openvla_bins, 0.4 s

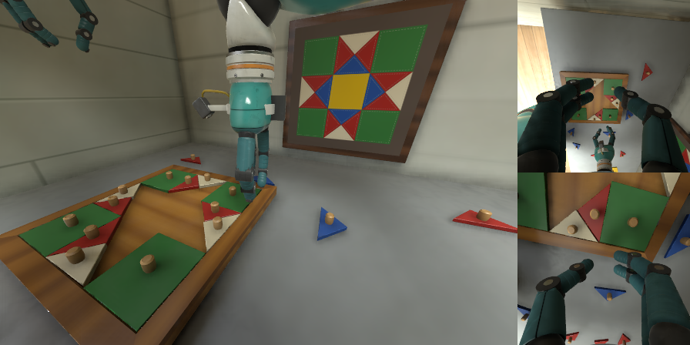R -10 19 281, 0 91 41, 16 -40 90, 29, tips 0 -23 146, 12 22 147, -12 22 147. L -353 -244 314, -1 91 42, 43 -37 82, 29, tips 0 24 146, 12 -22 147, -12 -22 147. Base. Camera 209, 0 -91 -41

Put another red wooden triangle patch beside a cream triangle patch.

203 128 129 127 73 104 58 128 128 128 128 128 128 128 128 128 128 128 128 128 128 128 59 128 128 128 128 128 128 128 128 128 128 128 128
